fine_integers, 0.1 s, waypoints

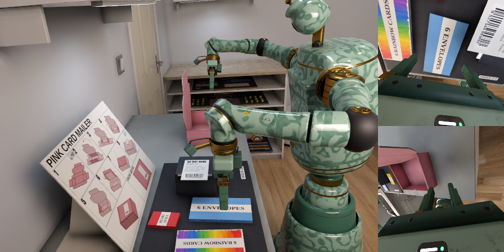R 476 -315 152, 8 46 -88, -1 -89 -46, 34. L 447 471 77, 1 0 -100, -6 -100 0, 110. Base. Camera 463 1157 546, 9 -92 -37, -100 -7 -7
47569,-31535,15167,-26609,360,-1064,3424,44703,47128,7713,-31390,979,-113,11000,0,0,0

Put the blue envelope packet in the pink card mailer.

47622,-31521,15136,-26610,355,-1082,3424,44619,47009,3219,-31402,844,-152,11000,0,-12,-1
